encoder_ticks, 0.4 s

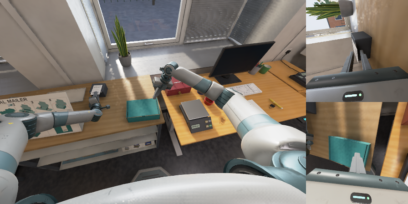R joints 56 30 -60 89 74 -82 49, 647 -101 140, 1 37 -93, 0 -93 -37, 0. L joints 62 38 -114 76 -28 -62 44, 803 371 77, 96 21 -21, -20 -5 -98, 25. Torso joints 838. Base. Head -9 52. Camera 131 -11 755, 61 -9 -79, -15 -99 0
2680,2389,1362,3056,2890,1116,2604,0,2751,2479,755,2917,1731,1339,2543,25,838,0,0,2048,1950,2639

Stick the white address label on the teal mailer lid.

2680,2389,1362,3056,2890,1115,2604,0,2753,2476,755,2907,1733,1347,2545,25,837,0,0,2048,1951,2639
